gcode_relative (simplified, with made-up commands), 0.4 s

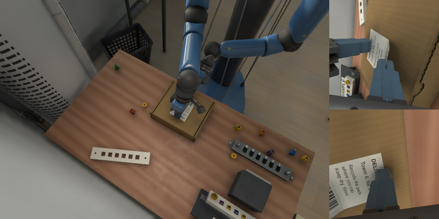R 564 21 81, 23 2 -97, 97 9 23, 0. L 461 11 87, 86 9 -50, -50 -4 -86, 0. Base. Camera 875 191 944, -32 -25 -92, -60 80 -1

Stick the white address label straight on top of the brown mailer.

T1 G91 G1 X0.1 Y-0.1 Z-1.1 A-0.1 B0.2 C0.0 S0.0
T2 G91 G1 X0.2 Y0.0 Z0.7 A0.2 B-0.1 C0.4 S9.2
